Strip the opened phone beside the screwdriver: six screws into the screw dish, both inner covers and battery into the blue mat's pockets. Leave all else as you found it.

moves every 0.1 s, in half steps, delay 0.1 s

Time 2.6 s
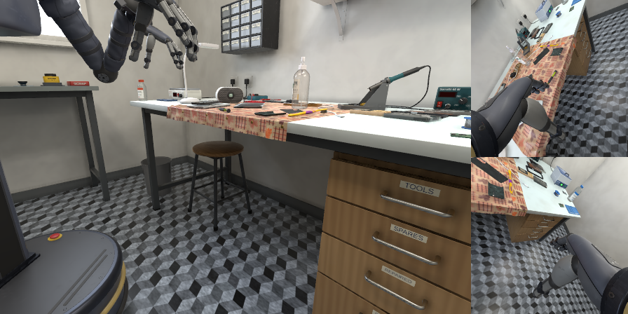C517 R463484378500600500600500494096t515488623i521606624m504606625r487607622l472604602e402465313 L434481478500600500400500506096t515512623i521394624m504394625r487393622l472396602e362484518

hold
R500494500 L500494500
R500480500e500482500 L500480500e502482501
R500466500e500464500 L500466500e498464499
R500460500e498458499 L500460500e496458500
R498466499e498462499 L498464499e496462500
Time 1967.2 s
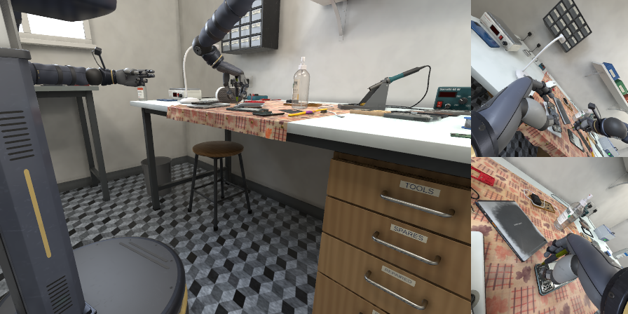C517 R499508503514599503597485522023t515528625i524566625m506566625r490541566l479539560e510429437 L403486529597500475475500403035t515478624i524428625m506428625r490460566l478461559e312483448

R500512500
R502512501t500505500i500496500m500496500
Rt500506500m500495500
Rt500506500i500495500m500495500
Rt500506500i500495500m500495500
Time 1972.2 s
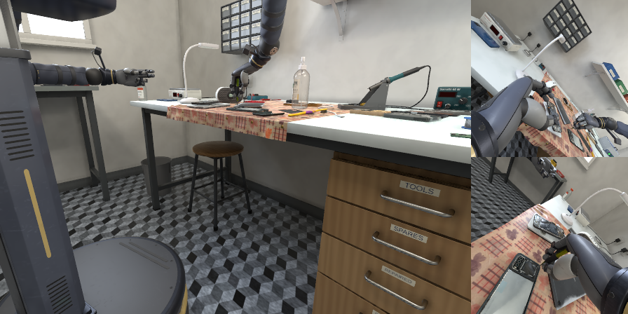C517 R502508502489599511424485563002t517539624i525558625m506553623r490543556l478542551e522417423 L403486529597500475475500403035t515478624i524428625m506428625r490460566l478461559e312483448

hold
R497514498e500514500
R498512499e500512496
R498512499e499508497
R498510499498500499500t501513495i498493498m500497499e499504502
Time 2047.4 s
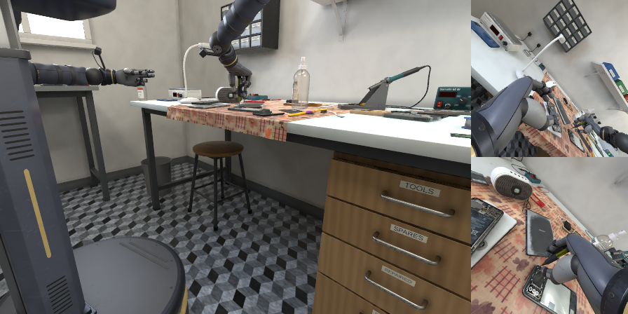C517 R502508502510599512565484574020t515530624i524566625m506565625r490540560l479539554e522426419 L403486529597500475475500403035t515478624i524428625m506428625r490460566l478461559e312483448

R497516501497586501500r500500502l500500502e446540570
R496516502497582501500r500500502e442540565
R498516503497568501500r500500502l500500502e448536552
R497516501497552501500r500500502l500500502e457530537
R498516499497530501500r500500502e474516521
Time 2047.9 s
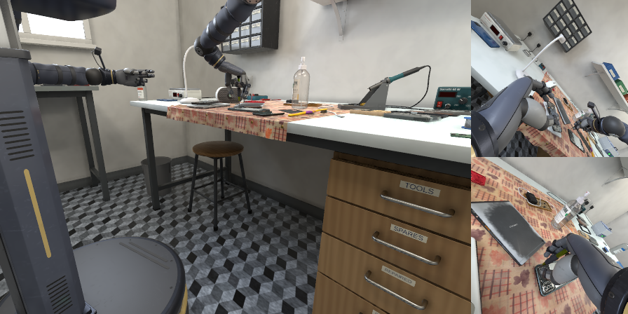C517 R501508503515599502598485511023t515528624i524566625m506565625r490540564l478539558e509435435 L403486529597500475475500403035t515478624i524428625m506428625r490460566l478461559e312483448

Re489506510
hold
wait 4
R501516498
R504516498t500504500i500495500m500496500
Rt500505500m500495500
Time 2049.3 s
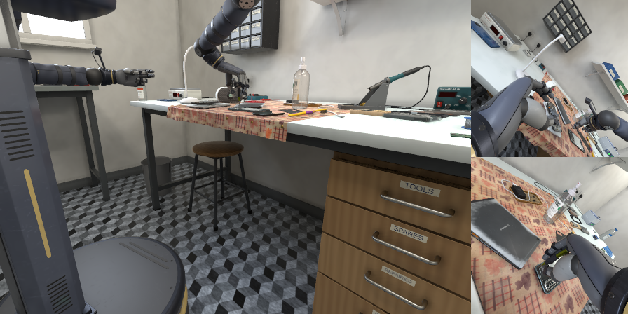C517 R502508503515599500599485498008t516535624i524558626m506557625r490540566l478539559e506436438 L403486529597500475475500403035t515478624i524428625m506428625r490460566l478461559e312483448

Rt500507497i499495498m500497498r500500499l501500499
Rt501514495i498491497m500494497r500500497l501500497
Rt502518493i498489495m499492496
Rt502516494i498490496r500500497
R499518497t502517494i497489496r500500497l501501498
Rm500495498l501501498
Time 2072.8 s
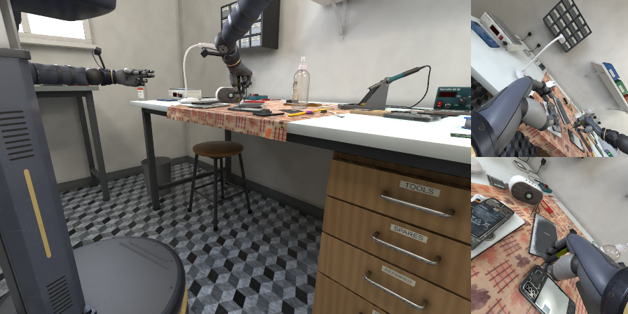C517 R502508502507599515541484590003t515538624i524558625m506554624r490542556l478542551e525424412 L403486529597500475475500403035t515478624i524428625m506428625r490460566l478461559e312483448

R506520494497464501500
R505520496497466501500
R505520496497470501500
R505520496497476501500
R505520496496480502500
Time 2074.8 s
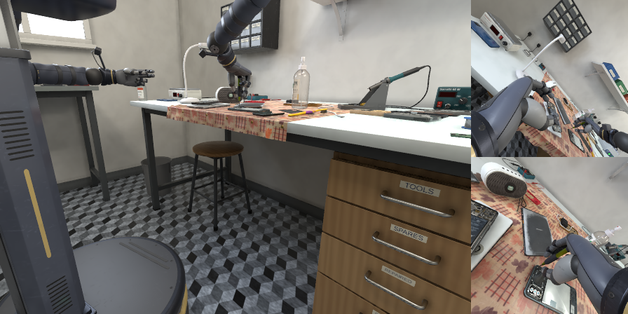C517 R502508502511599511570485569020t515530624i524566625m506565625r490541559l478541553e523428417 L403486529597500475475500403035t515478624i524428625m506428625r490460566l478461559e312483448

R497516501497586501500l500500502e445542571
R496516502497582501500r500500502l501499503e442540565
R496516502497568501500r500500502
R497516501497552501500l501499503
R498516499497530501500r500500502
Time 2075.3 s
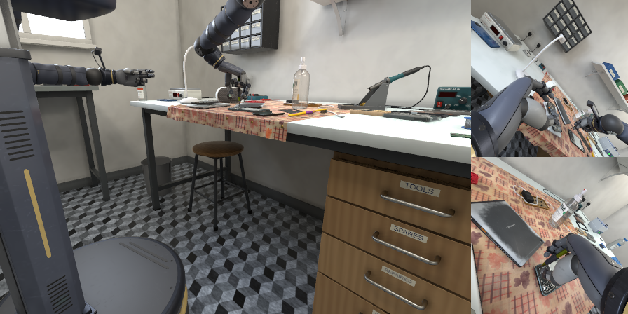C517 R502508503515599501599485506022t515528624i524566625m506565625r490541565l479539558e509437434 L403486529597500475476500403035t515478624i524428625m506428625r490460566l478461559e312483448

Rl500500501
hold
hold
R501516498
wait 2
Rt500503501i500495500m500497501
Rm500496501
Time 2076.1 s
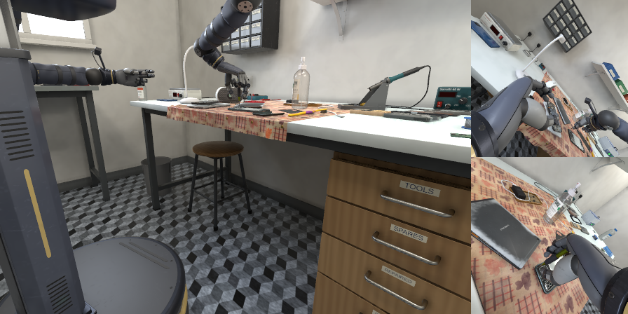C517 R501508503516599500599484497022t515528624i524566625m506565625r490541566l479539559e506439437 L403486529597500475475500403035t515478624i524428625m506428625r490460566l478461559e312483448

Rt500504500i500494500m500495500
Rt500506500i500494500m500494500
Rt500506500i500495500m500494500
Ri500498500
Rt500502499i499497499m500499499
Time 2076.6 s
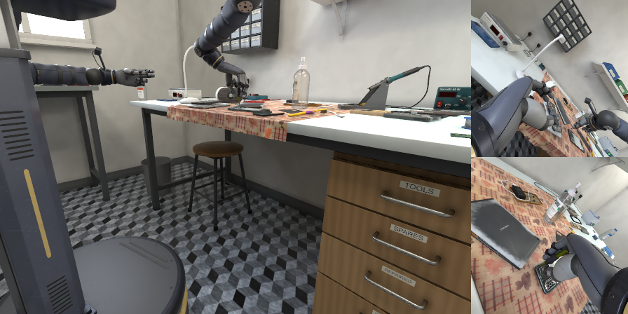C517 R502508503516599500599484497007t515535625i524558626m506557626r490541566l479539559e506439437 L403486529597500475475500403035t515478624i524428625m506428625r490460566l478461559e312483448

Rt501506497i499495498m500497497r500500498l500500499
Rt501511496i498492497m500495497r500500497l500500497
R499518497t502515495i498491497m500493497l501500497
R502520497499498502500t502516494i498490496m500493497r500500497
R502520497499494502500t502516494r500500497l501501497
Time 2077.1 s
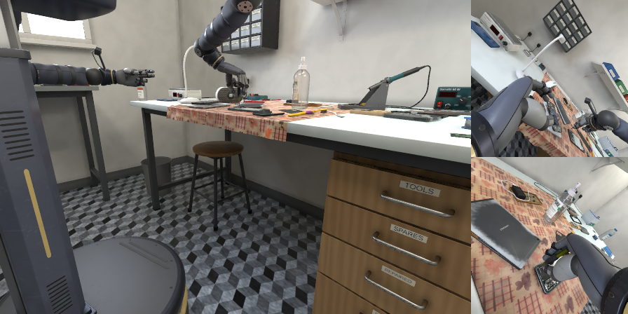C517 R502508503516599500599484498003t515538624i524557626m506555624r490541563l479539557e506439437 L403486529597500475475500403035t515478624i524428625m506428625r490460566l478461559e312483448

R500520496499490502500t502517494i498489496m499493497
R500520496499486502500t502517493m499492496r500500497l500500498
R500520496499480502500r500500497l500500498
R502520494496476502500
R503518495496474502500r499501497l500501498e518490483
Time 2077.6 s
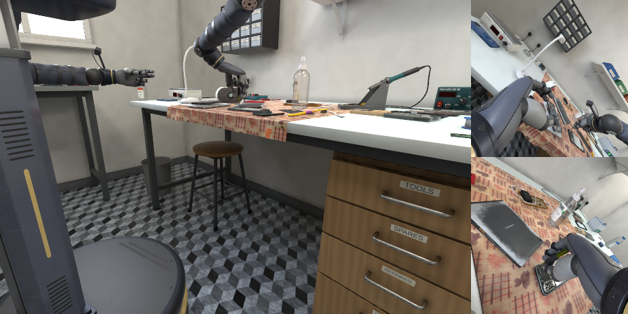C517 R502508502516599503598484511002t515538623i525556625m506554624r491541559l479540553e509438435 L403486529597500475475500403035t515478624i524428625m506428625r490460566l478461559e312483448

R503520495499470502500
R503520492499464502500
R503518492497462501500
R503520495497460501500r500501499l500501499
R503520495497460501500e523488467
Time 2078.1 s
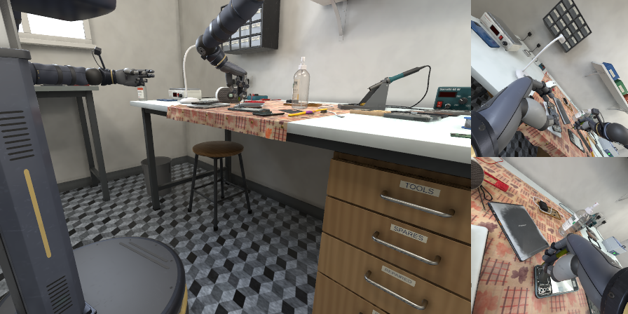C517 R502508502515599507590484541002t515538623i525556625m506553624r490541557l479541552e515434428 L403486529597500475475500403035t515478624i524428625m506428625r490460566l478461559e312483448

R504520493497460501500e522484469
R504520493497460501500
R504520493496460502500
R504520493496460502500
R504520493497460501500
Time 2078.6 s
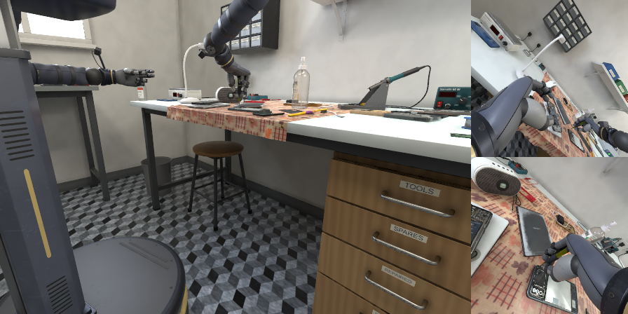C517 R502508502511599512568484571002t516538623i525556625m506553624r490542556l478541551e521429420 L403486529597500475475500403035t515478624i524428625m506428625r490460566l478461559e312483448

R504520493497460501500e516486472
R504520493497460501500e513484475
R505520496497460501500
R506520494497460501500
R506518494497462501500
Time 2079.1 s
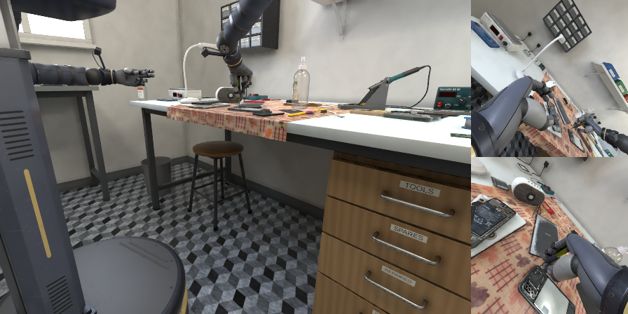C517 R502508502506599515537484591002t516538623i525556625m506553624r490542556l478541551e525425412 L403486529597500475475500403035t515478624i524428625m506428625r490460566l478461559e312483448

R505520496497464501500
R505520496497466501500
R505518496497470501500
R505520496497476501500
R505520496497480501500
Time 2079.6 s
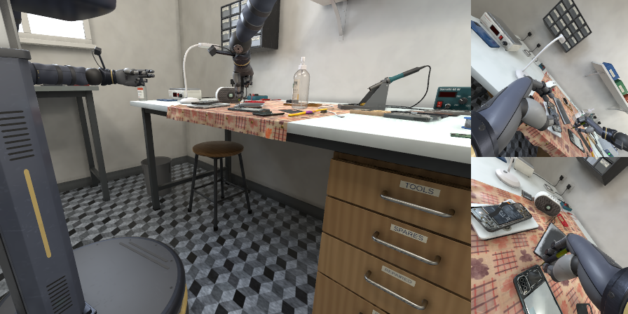C517 R503508502502599516507484598001t516538623i525556626m506553624r490542556l478541551e527420409 L403486529597500475475500403035t515478624i524428625m506428625r490460566l478461559e312483448

R505520496497484501500
R505520496497488501500
hold
R502518497498498499500
hold
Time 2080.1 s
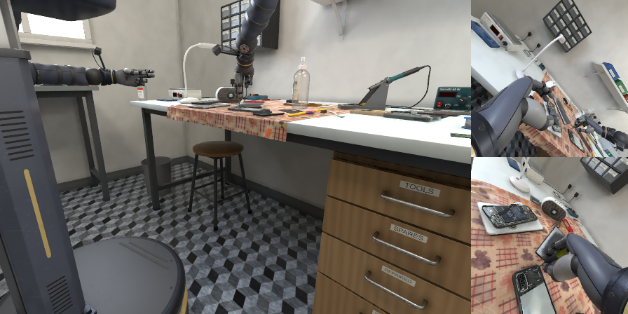C517 R503508502499599516496484599001t516538623i525556626m506553624r490542556l478541551e527417410 L403486529597500475475500403035t515478624i524428625m506428625r490460566l478461559e312483448

hold
Ri497490496m500494497r500501500
R503516499497502501500t501510497i498494498m500499499r500500501l500499501
R501516498497520501500t500499500i499503499m501507501r500499503l501498505e498512503
R499516497497540501500t500491501i500508500m501512502r500498508l501497506e497528501
R498516499497560501500t499490501i499509500m501512502r500499505l501499507
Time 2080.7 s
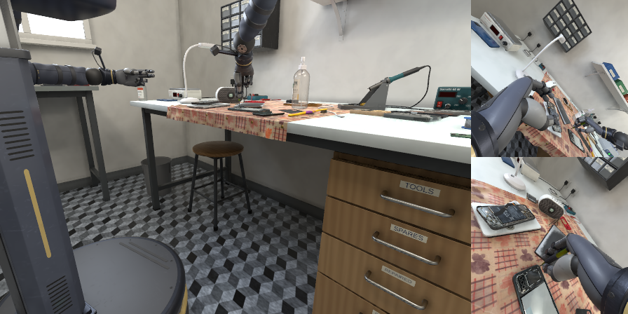C517 R503508502501599516506484598006t515537624i524559625m506557624r490541558l479540554e527418410 L403486529597500475475500403035t515478624i524428625m506428625r490460566l478461559e312483448

R498516499497578501500t500490501m500508501l500500504
R496516500498584499500t500496500i499503500m500502500r500500502l500500503e475546546
R496516500498584499500t500499500e467544559
R494516501497586501500i500499500r500500502e458542568
R496516500497586501500r500500502e451542573
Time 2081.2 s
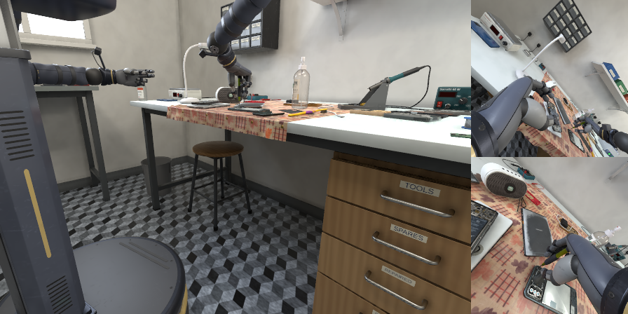C517 R502508502511599512570484569024t515527624i523566625m506566626r490541564l479539560e523428417 L403486529597500475475500403035t515478624i524428625m506428625r490460566l478461559e312483448

R497516501497584501500e445542571
R496516502497582501500e441540566
R496516502497570501500e445534555
R497516501497552501500
R500516500497528501500
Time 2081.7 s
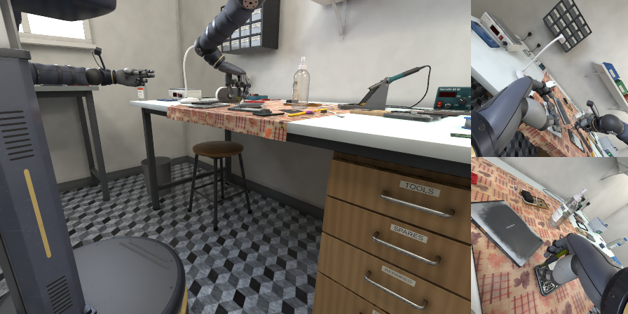C517 R502508503515599502599485505023t515528624i523565626m506566626r490541566l479539560e509437434 L403486529597500475475500403035t515478624i524428625m506428625r490460566l478461559e312483448

hold
R499516497
hold
hold
hold
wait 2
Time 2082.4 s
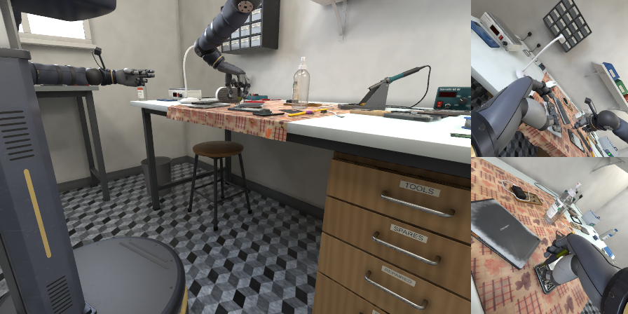C517 R502508503516599500599484498023t515528624i523565626m506566626r490541566l479539560e506439437 L403486529597500475475500403035t515478624i524428625m506428625r490460566l478461559e312483448

hold
Rt500504500i500495500m500495500
Rt500505500m500494500
R499516497t500505500i500494500m500494500
Rt500505500i500494500m500494500
Rt500504500i500495500
Rt500504500i500499500
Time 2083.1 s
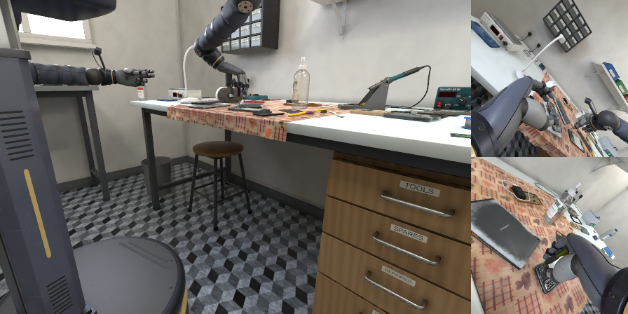C517 R501508503516599500599484498011t515533624i524559626m506559626r490541566l479539560e506439437 L403486529597500475475500403035t515478624i524428625m506428625r490460566l478461559e312483448

Rt500502499i500497499m500498499
Rt501507497i499494497m499495497r500500498l500501498
R499516497499500502500t501514495i498490497m499492496r500500497l501500497
Rt502517493i498489496m499491495l501500497
Rm500493497r500500497l501501497
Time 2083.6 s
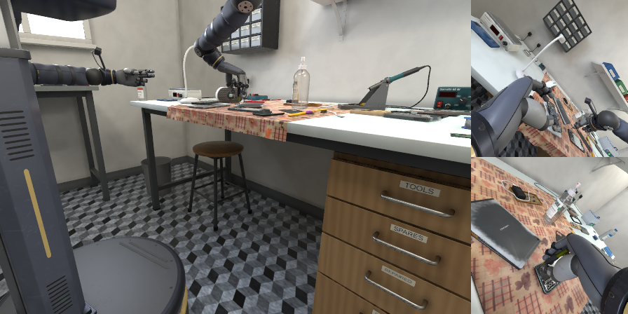C517 R502508503516599500599484498004t515537623i524557625m506555624r490541564l479539558e506439437 L403486529597500475475500403035t515478624i524428625m506428625r490460566l478461559e312483448

R501518498t502517494i497489496r500500497l501500497
Rl500500498
R501520498499496502500r500500497l500500498
R499520497499490502500
R500520496499484502500t502516494m500493497r500501497l500501498
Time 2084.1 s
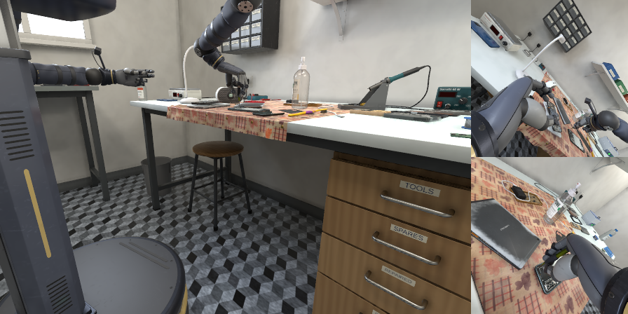C517 R502508503516599500599484499003t515538624i523557626m506554624r490540560l479539554e507439437 L403486529597500475475500403035t515478624i524428625m506428625r490460566l478461559e312483448

R502520497499480502500
R500520496499476502500t502514494i499490496m499494497l500501498
R500520496497472501500t501514495r499501498
R500520496496468502500t501513495m499495497l500501499
R502520494498466503500t501515495r499501499l500501499e522488476
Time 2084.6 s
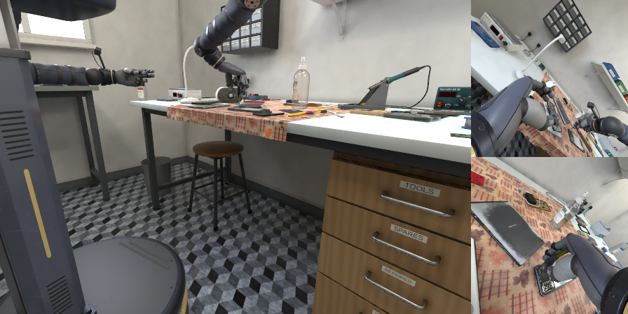C517 R502508502516599504597484518002t515538623i525556626m506553624r490541557l478541552e511437433 L403486529597500475475500403035t515478624i524428625m506428625r490460566l478461559e312483448

R503520495499462502500t502516494i497490496m500495497r500501499
R503520495497460501500t503517494i497489496m500494498
R503518495497460501500r500501500
R503520495499460502500t502517494
R503520495499460502500t502515494i497490496m500497498
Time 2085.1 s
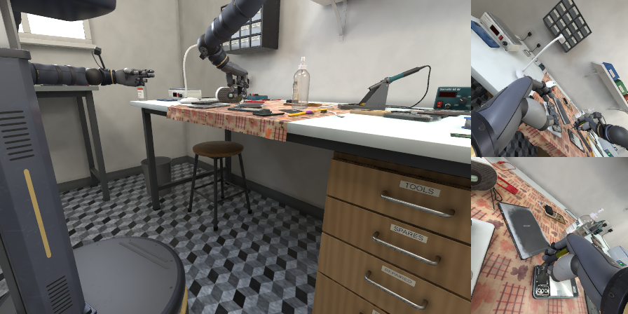C517 R502508502514599508585484551001t515538623i525556626m505551623r490543556l478542551e517433425 L403486529597500475475500403035t515478624i524428625m506428625r490460566l478461559e312483448

R503520495497460501500t502513495i497491497e519484470
R503520495497460501500t502511496i497492497m500499499
R503520495496460502500t501509497i498493498
R503520495496460502500
R503520495499460502500i498492497
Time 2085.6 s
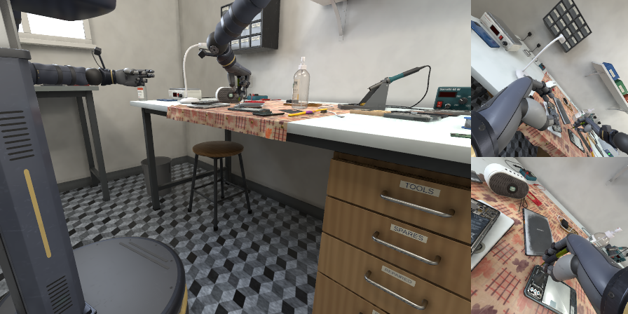C517 R502508502510599513560484578001t515538623i525557626m505551623r490543556l478542551e523428416 L403486529597500475475500403035t515478624i524428625m506428625r490460566l478461559e312483448

R503520495499460502500e512488474
R505520496497460501500e509484482
R504520498497460501500e508486484
R503520495497462501500e506490487
R503520495497468501500t502511496e503488495
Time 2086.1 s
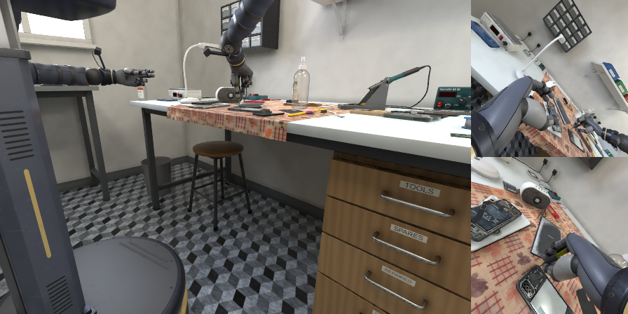C517 R502508502505599516527484595001t515538624i525557626m505551623r490543556l478542551e526423410 L403486529597500475475500403035t515478624i524428625m506428625r490460566l478461559e312483448

R504520498497472501500
R504520498497474501500t502512496i498491497m501497499
R502520497497478501500
R502520497497484501500i497490497
R502520497499488502500i497491497
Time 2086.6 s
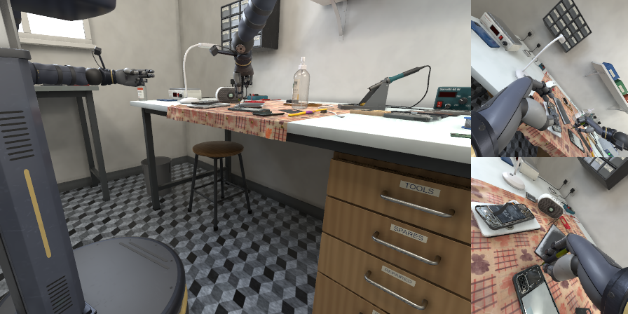C517 R503508502501599516501484599001t515538623i525557626m506551624r490543556l478542551e527418410 L403486529597500475475500403035t515478624i524428625m506428625r490460566l478461559e312483448

R502520497499492502500t501510497
Rt501509497i498492497m500499499
Rt501508498i498493498
Rt501507498
Ri498494498m499500500
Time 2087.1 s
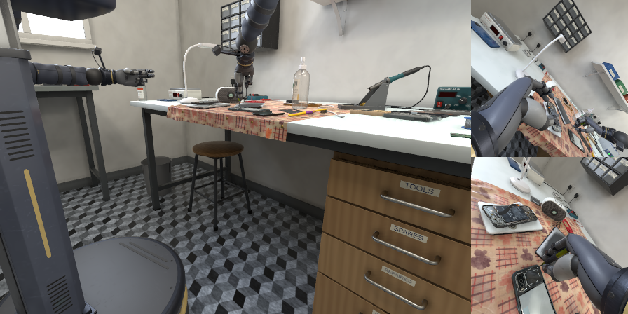C517 R503508502500599517495483598001t515537624i525557626m506551623r490543556l478542551e527417410 L403486529597500475475500403035t515478624i524428625m506428625r490460566l478461559e312483448

Rt501506498
Rt501505499i499494498m500501501l500500501
Rt500503499i499496498r500500501
R501518498t500501500i500499500m501500500r500500501
R499516497497504501500t500499500i500501500m500501500r500500499l500500499
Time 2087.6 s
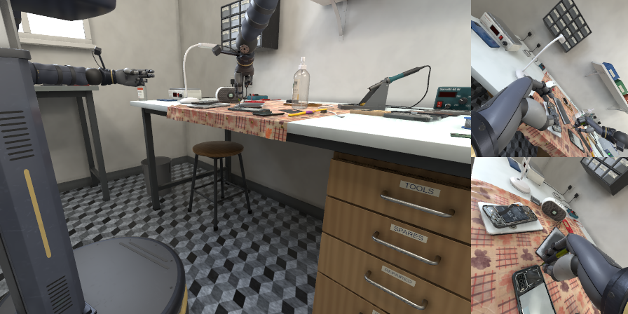C517 R503508502500599517495483598002t515537624i525557626m506552624r490543556l478542551e527417410 L403486529597500475475500403035t515478624i524428625m506428625r490460566l478461559e312483448

R498516499497520501500t500498500i499502500m500502500r500500499
R497516498497540501500t500497500i499503500m500504500
R495516497497560501500t500496500i499504500m500505500e492544509
R497516498497576501500t501492500i500509499m500512501r500500503l500500503e483544530
R496516500499584502500t501494500i500506499m500513501r500499504l501499503e474546548
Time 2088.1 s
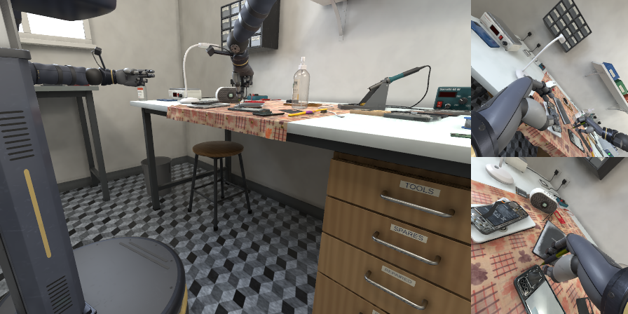C517 R503508502504599515523484596009t514534624i524561626m506555624r490543556l477542550e527422409 L403486529597500475475500403035t515478624i524428625m506428625r490460566l478461559e312483448

R494516501499586502500i500503499m500510501r500498507l501498506
R496516500497586501500t500499500m500503501r500499504l501499503
R497516501497586501500r500501503l501498503e451542573
R496516502497584501500m500498500r500500502l501499503e443540573
R496516502497582501500r500500502e441540566
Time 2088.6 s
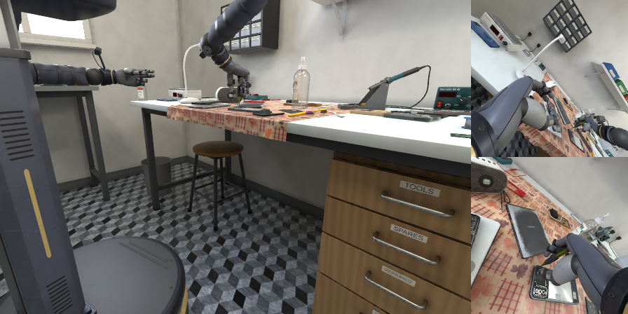C517 R502508502513599509585485550024t515528624i524566625m506567625r490541562l478540556e518433424 L403486529597500475475500403035t515478624i524428625m506428625r490460566l478461559e312483448

R496516502497570501500e446534554
R497516501497552501500r500499501l500500501e455528540
R498516499497528501500r500499501e474516521
hold
Rr500499501
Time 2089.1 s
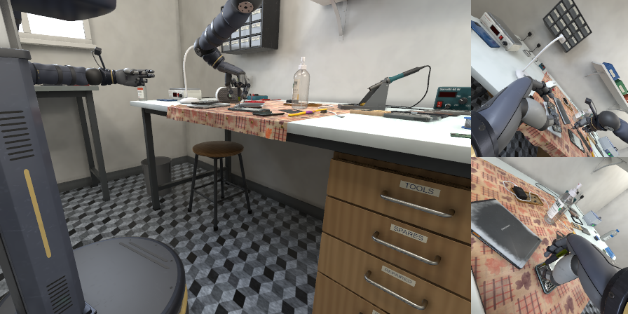C517 R501508503515599500599485498023t515528624i524566625m506566625r490541565l479539559e506439437 L403486529597500475475500403035t515478624i524428625m506428625r490460566l478461559e312483448

Rr500500501
R501516498
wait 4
Rt500503500i500497500m500496500
Rt500504500i500496500
Rt500504500i500496500m500496500
Rt500504500i500496500m500496500
Rt500503500i500496500m501496500
